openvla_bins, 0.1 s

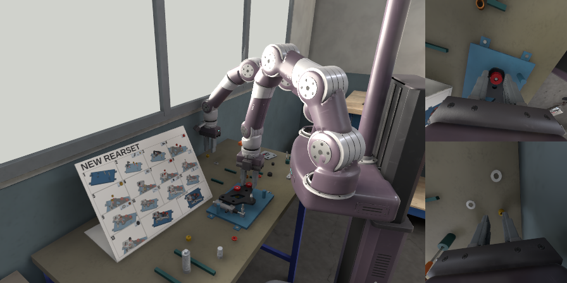R -13 37 1372, -1 92 39, -83 -22 52, 29. L 141 162 1066, 0 92 39, 89 18 -42, 35. Base. Camera 623, 0 -92 -39

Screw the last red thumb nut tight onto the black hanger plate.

128 128 128 128 128 128 78 128 128 128 129 125 126 0 128 128 128
